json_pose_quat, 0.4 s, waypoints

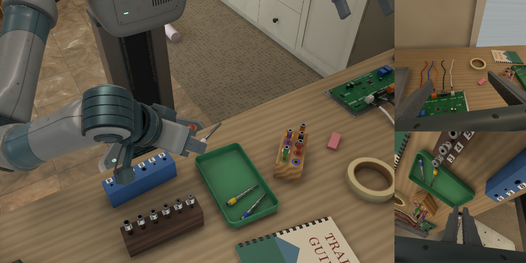R 587 -99 104, -15 61 -78, -88 -44 -17, 10. L 525 392 234, 82 -18 -54, -9 -98 19, 128. Camera 1022 -307 650, -62 30 -72, 48 88 -4
{"right": {"position": [0.587, -0.099, 0.104], "rotation": [0.238, -0.817, 0.472, 0.231], "gripper": 0.010}, "left": {"position": [0.525, 0.392, 0.234], "rotation": [0.107, 0.877, 0.005, 0.469], "gripper": 0.128}}

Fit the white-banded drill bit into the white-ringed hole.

{"right": {"position": [0.612, -0.034, 0.155], "rotation": [0.326, -0.931, 0.164, -0.009], "gripper": 0.000}, "left": {"rotation": [0.107, 0.876, 0.004, 0.470]}}
